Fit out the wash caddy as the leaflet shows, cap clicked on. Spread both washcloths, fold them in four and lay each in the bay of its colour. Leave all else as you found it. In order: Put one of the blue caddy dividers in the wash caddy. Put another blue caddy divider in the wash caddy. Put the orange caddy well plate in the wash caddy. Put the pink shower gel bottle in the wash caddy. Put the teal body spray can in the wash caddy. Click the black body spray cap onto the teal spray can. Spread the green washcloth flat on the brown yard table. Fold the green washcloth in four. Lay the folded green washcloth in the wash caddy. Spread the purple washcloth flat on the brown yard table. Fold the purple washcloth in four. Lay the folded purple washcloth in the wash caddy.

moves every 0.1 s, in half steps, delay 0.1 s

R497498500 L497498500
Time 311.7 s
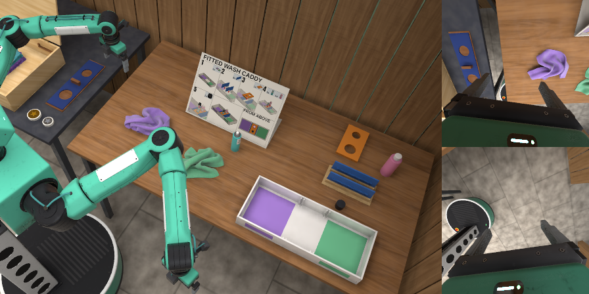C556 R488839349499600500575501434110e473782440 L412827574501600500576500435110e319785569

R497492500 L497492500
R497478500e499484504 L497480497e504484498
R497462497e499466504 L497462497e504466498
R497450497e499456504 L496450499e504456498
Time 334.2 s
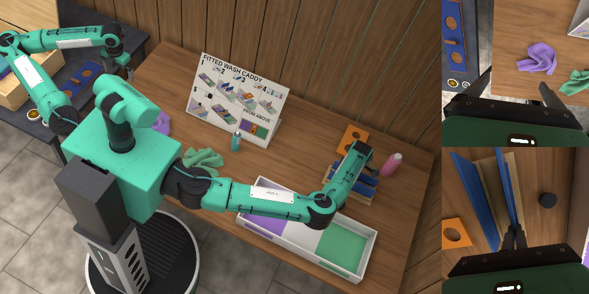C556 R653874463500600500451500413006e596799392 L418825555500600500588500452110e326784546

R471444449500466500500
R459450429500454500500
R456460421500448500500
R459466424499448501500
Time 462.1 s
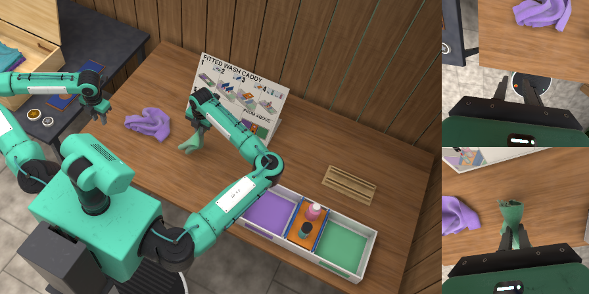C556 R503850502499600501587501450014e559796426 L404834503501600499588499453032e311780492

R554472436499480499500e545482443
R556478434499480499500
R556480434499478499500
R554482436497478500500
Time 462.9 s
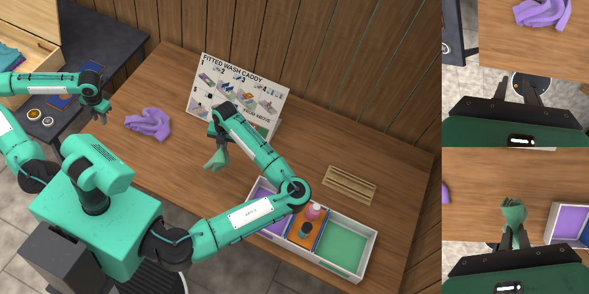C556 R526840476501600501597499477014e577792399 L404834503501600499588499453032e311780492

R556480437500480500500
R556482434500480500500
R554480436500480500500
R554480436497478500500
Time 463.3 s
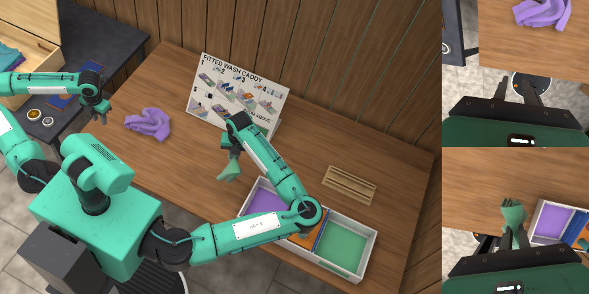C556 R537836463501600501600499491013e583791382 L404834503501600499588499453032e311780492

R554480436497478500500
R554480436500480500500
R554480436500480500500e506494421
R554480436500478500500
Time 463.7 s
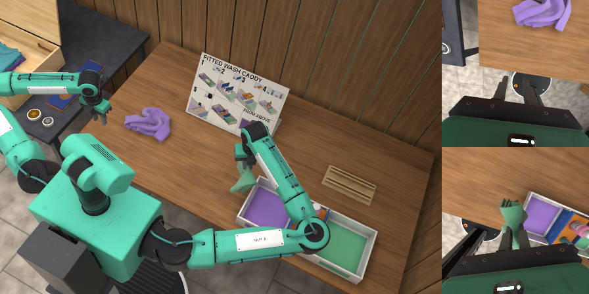C556 R549832450501600501600499507013e585791366 L404834503501600499588499453032e311780492

R556480434499478499500
R556482434499478499500
R553480437500480500500
R553480437500480500500
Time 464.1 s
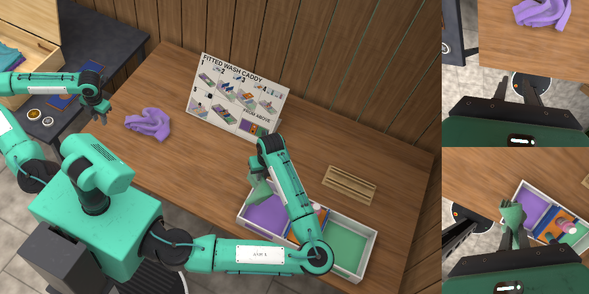C556 R561829436501600500598499522013e585791349 L404834503501600499588499453032e311780492

R554480436500478500500
R554480436499478499500
R554480436500480500500
R554480436500480500500
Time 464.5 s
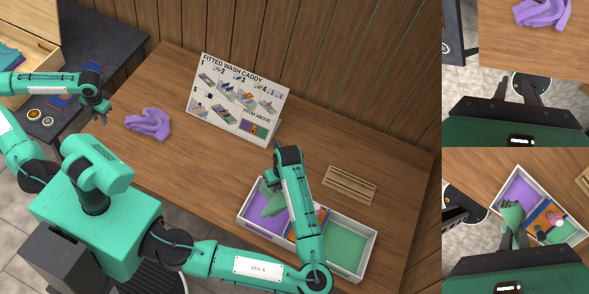C556 R572825423501600501593499536013e583793334 L404834503500600499588499453032e311780492

R554480436500478500500
R554478433499478499500
R560478427499476499500
R565478421500474500500
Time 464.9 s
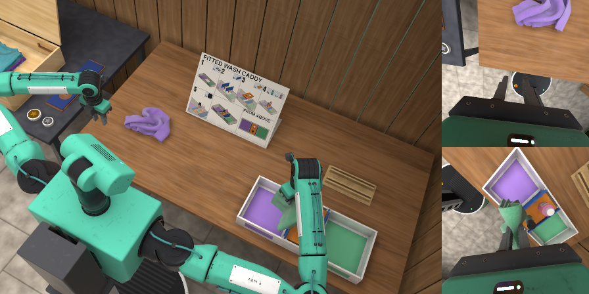C556 R584821410500600501587499550013e579795321 L404834503500600499588499453032e311780492

R568478421500474500500
R558484431499476499500
R547492443499480499500
R539500452499484499500
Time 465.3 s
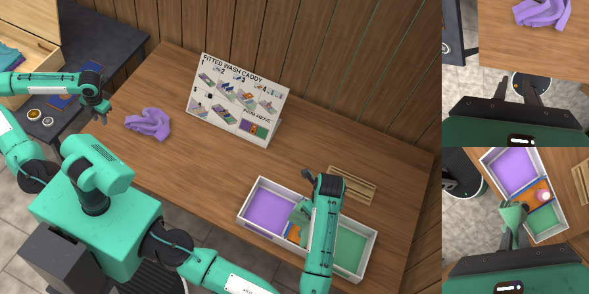C556 R597817394500600501577499564013e574796311 L404834503500600499588499453032e311780492

R539508452501484499500
R549518442501480499500e482512470 Le501498501
R558526429500476500500
R564528426499476499500
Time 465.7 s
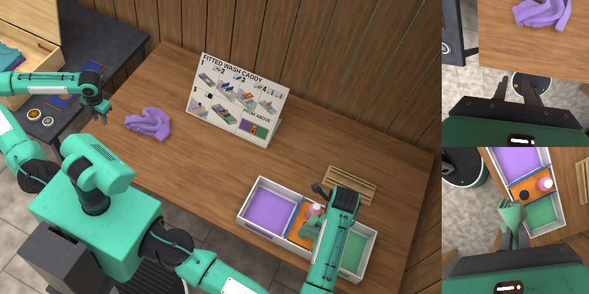C556 R607819383500600501568499573013e570798304 L404834503500600499588499453032e312780492

R564532426499476499500
R558530431500476497500
R547524440501480499500
R535518453500484500500
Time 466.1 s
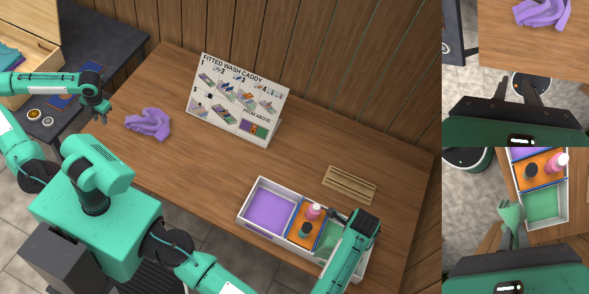C556 R620826368500600501555499584013e566799298 L404834503500600499588499453032e311780492

R522510471499490499500
R511504485499494499500
hold
hold
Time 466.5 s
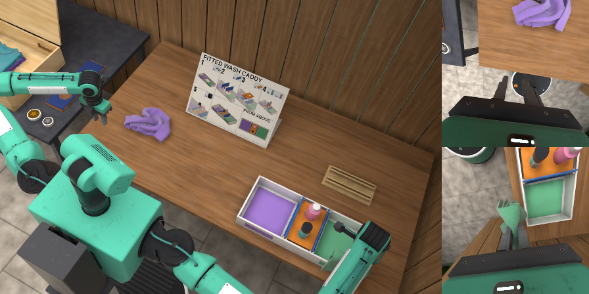C556 R626829361500600501548499588013e564799296 L404834503500600499588499453032e312780492

hold
hold
hold
R496496502
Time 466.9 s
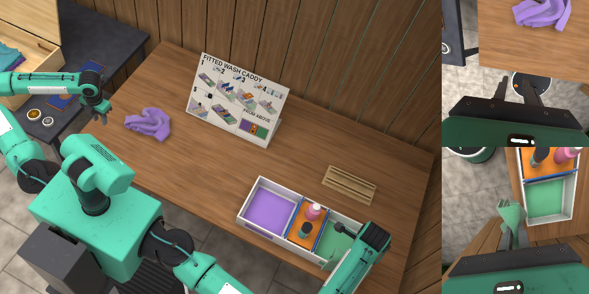C556 R626829361500600501548499588013e564799296 L404834503500600499588499453032e312780492

hold
hold
hold
hold
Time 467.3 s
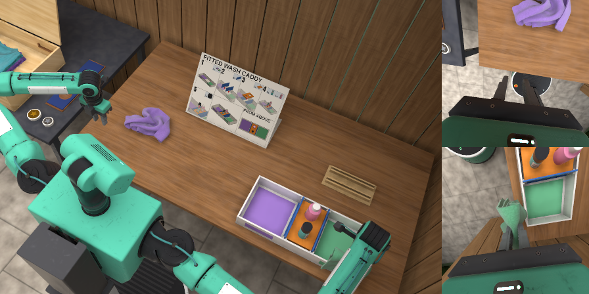C556 R626829361500600501548499588013e564799296 L404834503500600499588499453032e312780492

hold
R496514499e497506497
R497534497e494508495
R498562496e491504489
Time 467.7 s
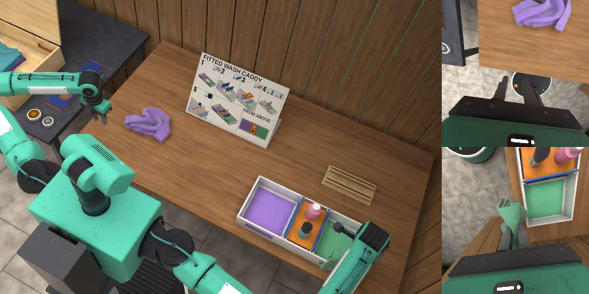C556 R625831361500600501548500588013e564799296 L404834503500600499588499453032e312780492

R500580500e491504492
R503586508497498500500
R512576525494498503500
R523560543486500506500
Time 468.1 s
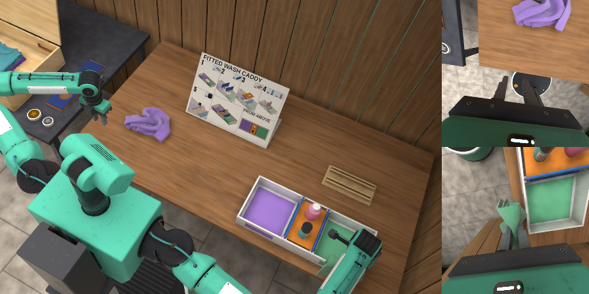C556 R627848362499600499547501588013e563800295 L404834503500600499588499453032e312779492

R532540563482500508500
R537530575481500509500
R541530579481500509500
R543536581481498509500
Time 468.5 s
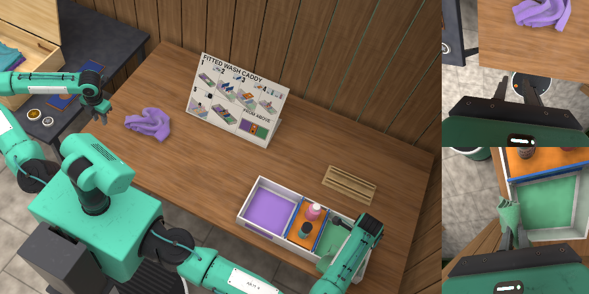C556 R634858376492599487547515587013e574797312 L404834503500600499588499453032e312779492

R541542582482498508500
R538546576486500506500
R534548567490500502500
R527550556494500500500
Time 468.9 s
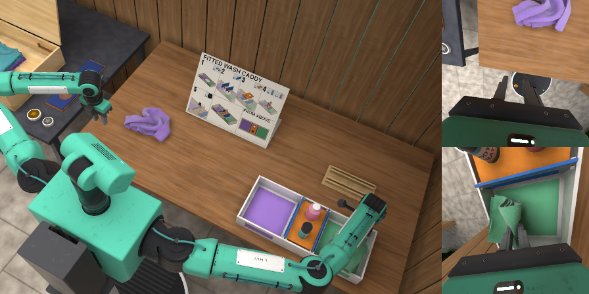C556 R643867392486596476546528584013e584798339 L405834503500600499588499453032e311779492

R520548543
R517550535503500497500
R515548528506500497500
R511542521506500497500
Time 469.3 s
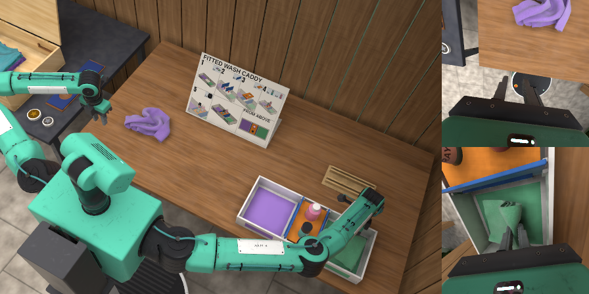C556 R648879402486596476546528584013e586803356 L404834503500600499588499453032e311779492

R505534515507500496509
R503524508510500493500
R502514504512500492513
R500504503514500494500
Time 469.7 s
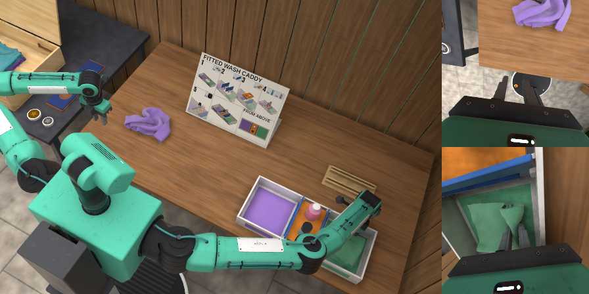C556 R650885405490598481547522586025e585807359 L404834503500600499588499453032e311779492

R499498499514500494513
R497496500515500492500
R497496497512500492506
R499494499510500495500e498490479
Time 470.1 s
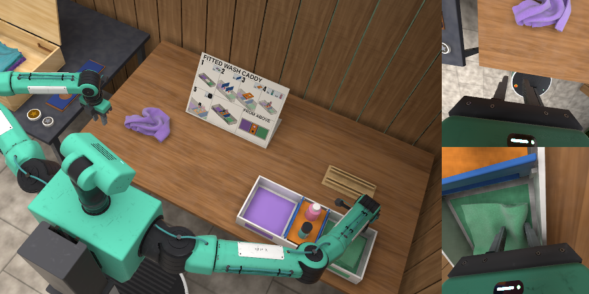C556 R650886405495599491547511587047e585806352 L404834503500600499588499453032e311779492

R499494499506500497500
R499496499504500498500
hold
hold
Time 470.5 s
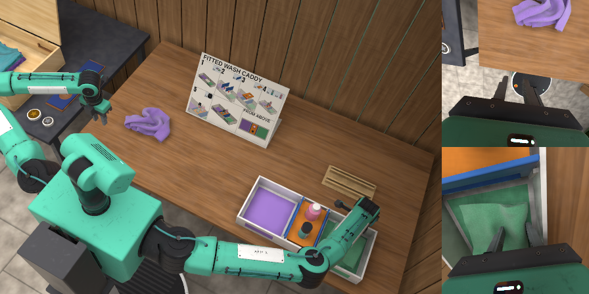C556 R650885405497600495548506588047e585805348 L404834503500600499588499453032e311780492

hold
R497480500
R499460501500500500505
R499428501
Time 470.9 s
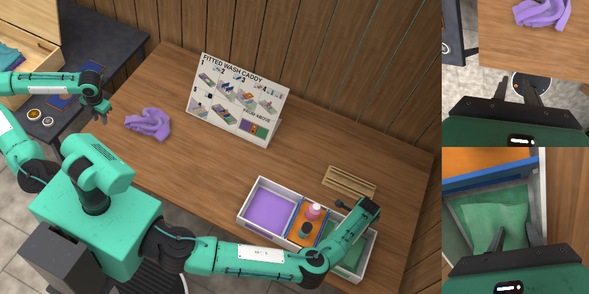C556 R650883405497600495548506588049e585805348 L404834503500600499588499453032e311780492

R499406499
R494392492501500499500
R488392483503500497500
R483396474507500496500
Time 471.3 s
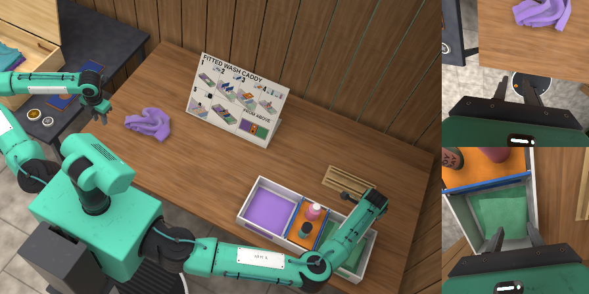C556 R650864404497600496548505588052e585800343 L404834503500600499588499453032e311780492

R482408467508500497503
R483428471506500497500
R488452481504500498500
R493474493
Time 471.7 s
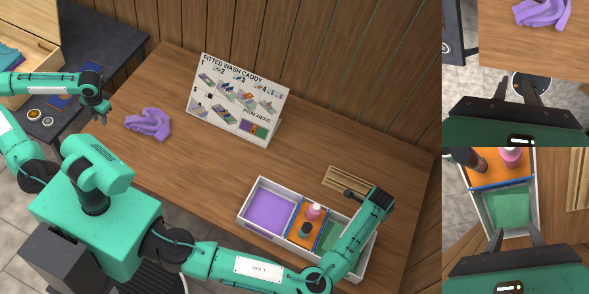C556 R646847399500600500548499588055e582796332 L404834503500600499588499453032e311780492

hold
hold
hold
R497498497
hold
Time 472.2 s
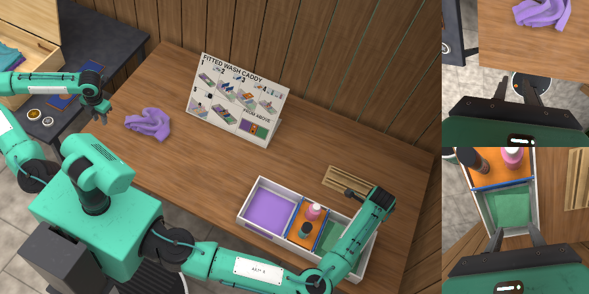C556 R646845398500600501548499588055e582796331 L404834503500600499588499453032e311779492

hold
hold
R481496509500504500500 L495502517500502500500
R460496520500508500497 L493506543500506500500
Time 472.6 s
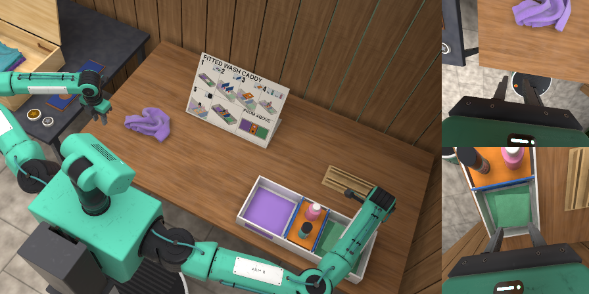C556 R646845398500600501548499588055e582796330 L404834503500600499588499453032e311779492

R433496536500514500500 L489510577499512499500
R413494547500520500500e498494493 L485514601501516499500e504506507
R400494555500522500500 L483518612501516499500
R400494555500522500500 L484516608500516500500
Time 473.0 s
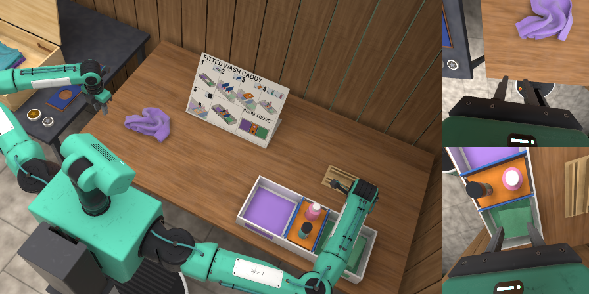C556 R632845406501600501558499582052e581796328 L402837520501600499584499445032e312781493

R397496555500524503500 L489512588500514500500
R397496555500524503497 L494506560503510500500
R397494555501524501500 L495502528
R397494555500522500500 L497498509
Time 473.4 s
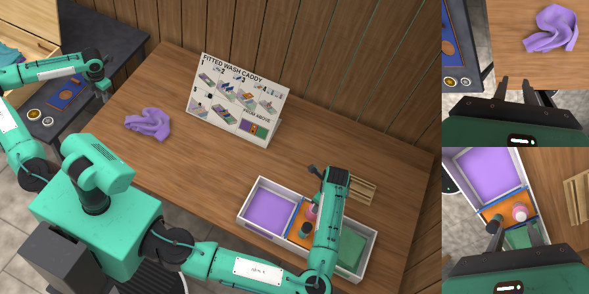C556 R611844418501600500571499571049e582796329 L400839536500600498579499438032e316782496

R399494556500522500500e509490541
R399494556501522501497
R402494556501522501500
R400496555500522503500
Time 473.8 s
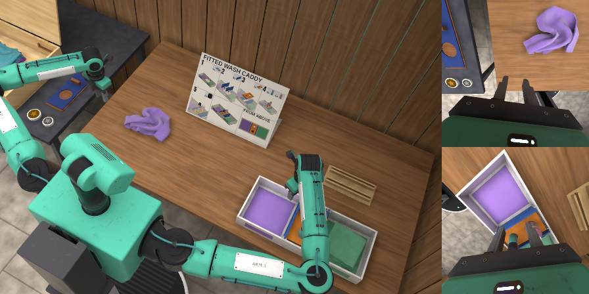C556 R590843430501600501581498558046e583794336 L400839537500600499579499438032e316782496

R400496555499524501500
R400496555500524500500e508488568
R400496555500522500500
R401494553500522500496
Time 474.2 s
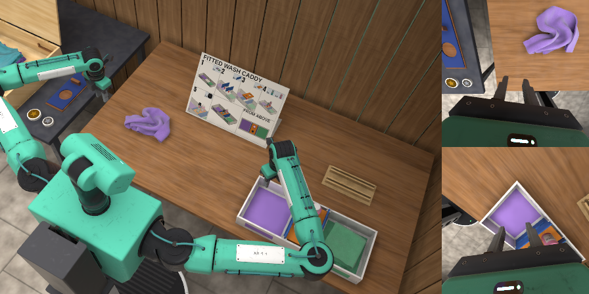C556 R569843442501600500590499544046e585793349 L400839537500600499579499438032e316782496

R400494555501522501500
R399496553501522501500
R401496553500522500500e489488597
R401496553500522500500e484486600
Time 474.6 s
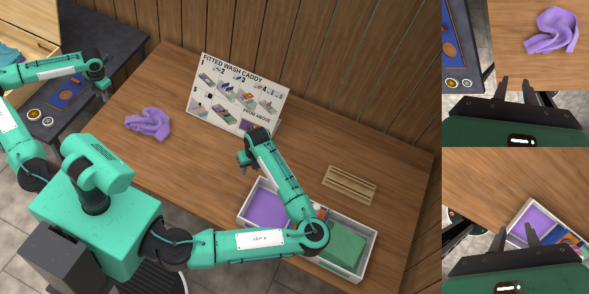C556 R549842454501600500596499529042e585792367 L400839537500600499579499438032e316782496

R399494556501524501500e477488604
R400496555501524501496e472488600
R401496553501522501500
R403496552500522500500
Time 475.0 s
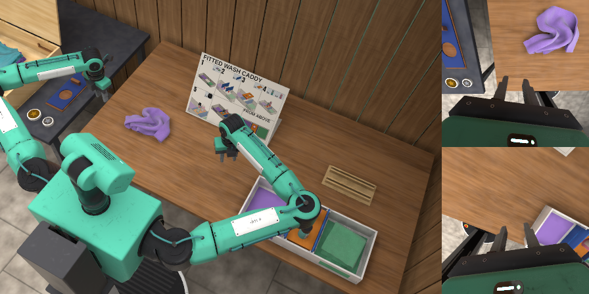C556 R528842466501600500599499512038e581789388 L400840537500600499579499438032e316782496

R403496552500522500500
R401496553500522500500
R401496553501522501500e443492594
R403494554503522500496e435486590
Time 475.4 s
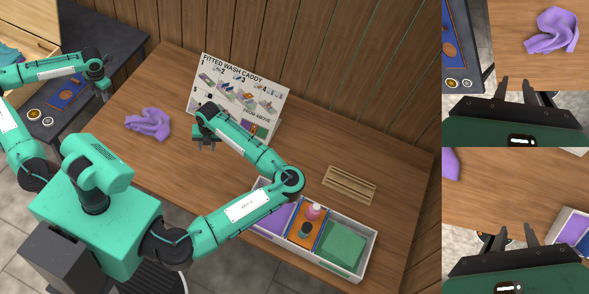C556 R507841478501600499600499496038e572787409 L400839537500600499579499438032e316782496

R404494553503522500500
R403496552501522501500
R403496552501522501500
R410496550501522501500
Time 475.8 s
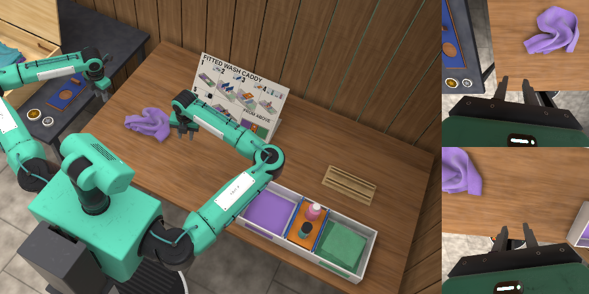C556 R486840490501600500598499479034e557785427 L400839537500600499579499438032e316782496

R429496538501518501500e438496552
R454496523501510501500e455492534
R478498509503504500500e475496518
hold
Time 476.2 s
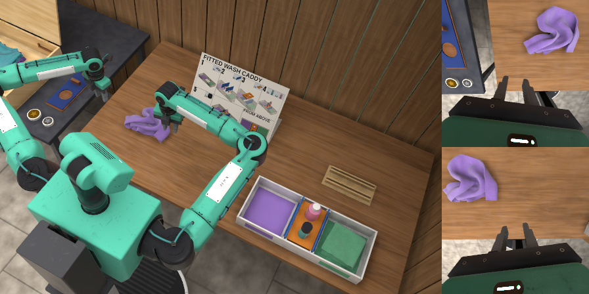C556 R473840498501600499595499469034e544784438 L400840537500600499579499438032e316782496

hold
R503498497500500500500
R501500499 L501500499
R499508504500490500500 L513508504500498500500
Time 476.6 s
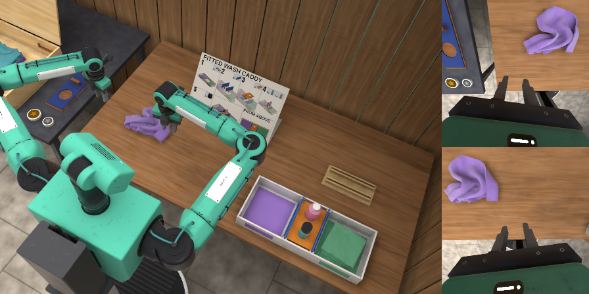C556 R473840498501600500595499469034e543784439 L400839537500600499579499438032e316782496

R493520513500478500500 L527520509500494500500
R487538526500462500500 L549536521500490500500e551494534
R480552536500448500500 L565550530500486500500e565496542
R477558542501440501500 L575558534500484500500e580502547
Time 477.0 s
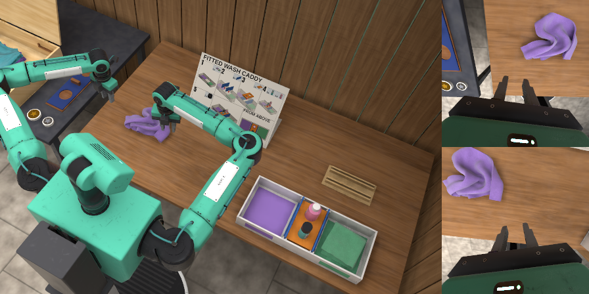C556 R470846502501600500599499489034e541787441 L407845541501600499582499442032e321781500

R477558542501438501500 L573560533501484501500
R476560540500438500500 L575560531503484500500
R476560540500438500500 L576560533501484499500
R476558540501438501500 L575558534501484499500
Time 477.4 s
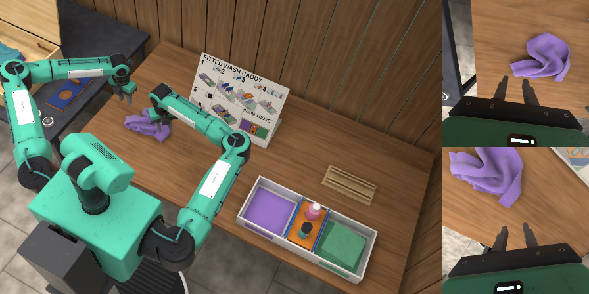C556 R465859512501600500594499533034e532795447 L423858548500600499588499452032e338783509

R477558542503438500500e450534522 L575558534503484500500e590526529
R477558542503440500500e446532520 L575558534503484500500e594528525
R479556540501442501500e444534519 L571556533501484499500e593532521
R483542530501454501500 L556544525501488499500e574532514
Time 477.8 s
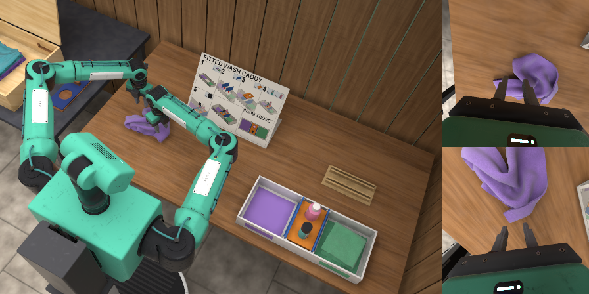C556 R461872521500600500571500570034e522803451 L439871556500600499593499463032e356788515

R488528519501470499500 L539528517501492499500
R496510507503486500500 L519512506
R497502500
L500496497501500501500
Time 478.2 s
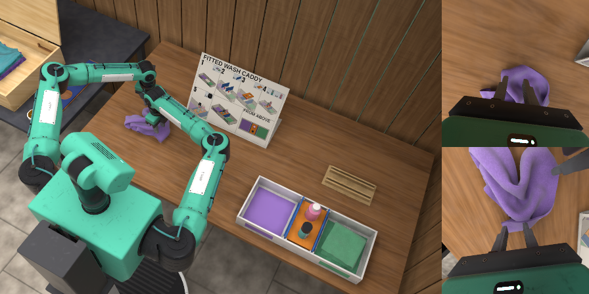C556 R459878525500600501556499583034e516807453 L445877559501600499595499467032e367793517

R500498497500500500500
hold
L500500497
R501504496 L500504497
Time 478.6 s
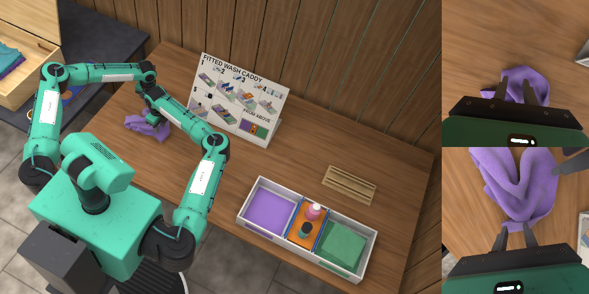C556 R459878525500600501556499583034e516807453 L446877559501600499595499467032e367793517

R501512496 L500512497
R501524496 L501522499
R501532499 L501532499
R501536499 L500536497
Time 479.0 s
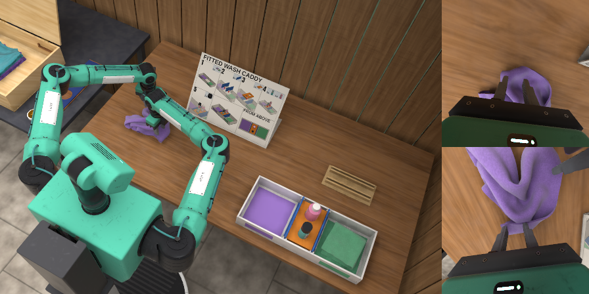C556 R459882525500600501556499583034e516809453 L446881559500600499595499467032e367794517

R500536497500500500497 L500534497
R500528497 L501526496
R500518497 L501516496
L500508497
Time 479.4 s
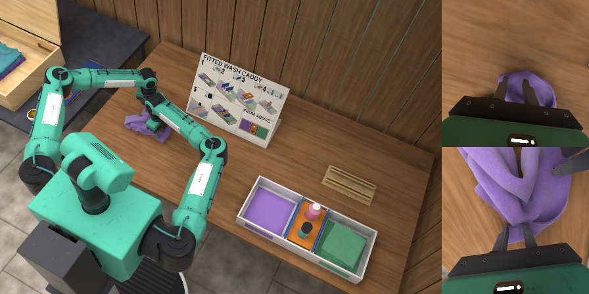C556 R458888525500600501556499583031e514813453 L446888559500600499595499467032e369798517

hold
hold
R501508496500500500503 L501498499
hold
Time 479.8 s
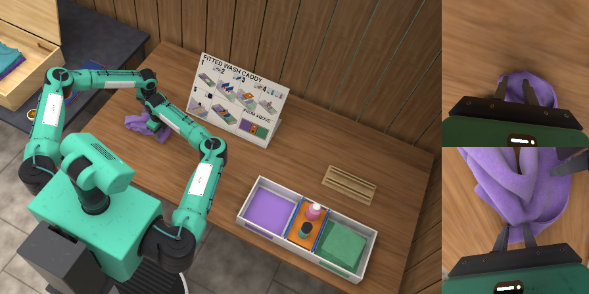C556 R458888525500600501556499583031e514814453 L445888559500600499595499467032e369799517

hold
R503506497499500501497
hold
hold
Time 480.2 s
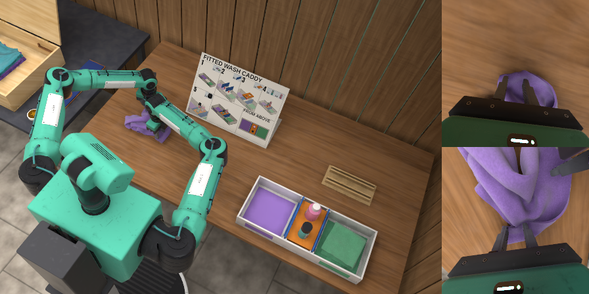C556 R459888525500600501556499583031e514814453 L445888559500600499595499467032e369799517

hold
R501506496499500499500
hold
L500502497
R501504496
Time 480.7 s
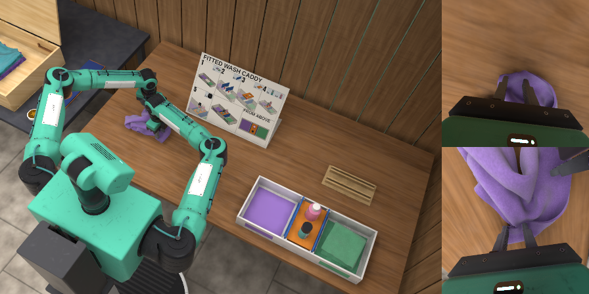C556 R459888525501600501556499583031e514814453 L445888559500600499595499467032e369799517

L501502499
L501502499
L500504497
R501504496499500501490 L500504497500500500490
hold
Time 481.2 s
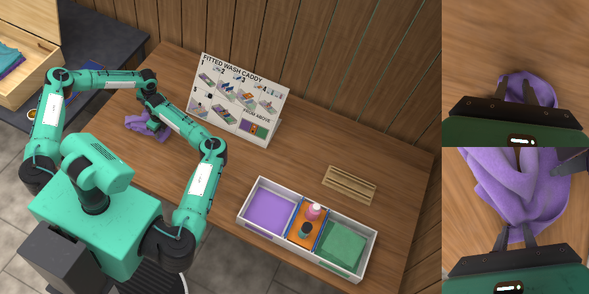C556 R459888525501600501556499583031e514814453 L445889559500600499595499467032e369800517

hold
R500504497 L503502497500500500497
L503504497
hold
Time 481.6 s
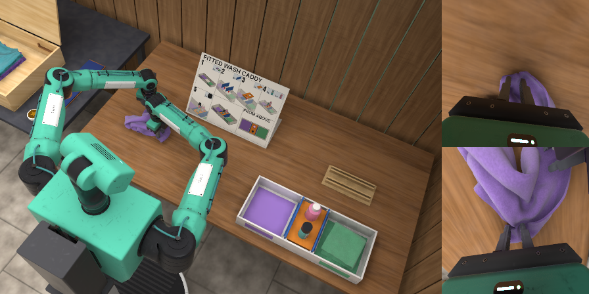C556 R459888525500600501556499583022e514814453 L445889559500600500595500468020e369800517

R501504496500500500490 L500504497499500499490
hold
R500504497
hold
